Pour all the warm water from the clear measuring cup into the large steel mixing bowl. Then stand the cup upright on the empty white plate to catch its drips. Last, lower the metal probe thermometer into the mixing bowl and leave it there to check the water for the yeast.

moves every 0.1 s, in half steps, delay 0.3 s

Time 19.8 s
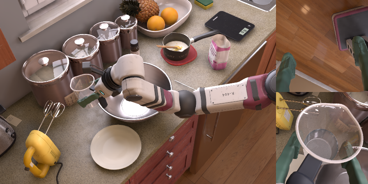C550 R450682403432571518531506595066e526691398 L569698256500600500482500598100e617620229

R578526536494494492500
R579538526494496492500
R580546519494498489500
R576550512494502489500
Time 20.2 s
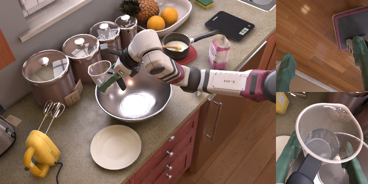C550 R464683415435576507523510597066e535690423 L569698256500600500482500598100e617620229

R571554506495504491500
R561552500495504491500
R549544499496504493500
R536536499497504495500
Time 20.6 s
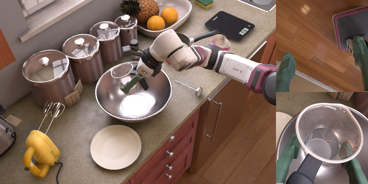C550 R481692420440580504522512597066e555686445 L569698256500600500482500598100e617620229

R524528499
R512514498
hold
hold
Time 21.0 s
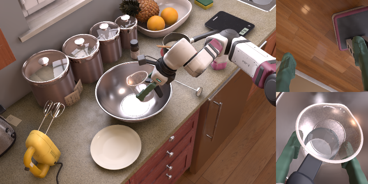C550 R493703420444582504525513596066e569680454 L569698256500600500482500598100e617620229

hold
hold
R498500501497504495500
R497502499493508490500
R495504498491510487500
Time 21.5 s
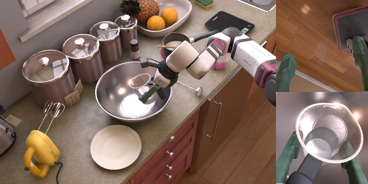C550 R494705419444583504526513596066e571679455 L569698256500600500482500598100e617620229

R493504499490512485500
R492506497485516481500 L502500499
R492506497482518478500
R490506498482518478500
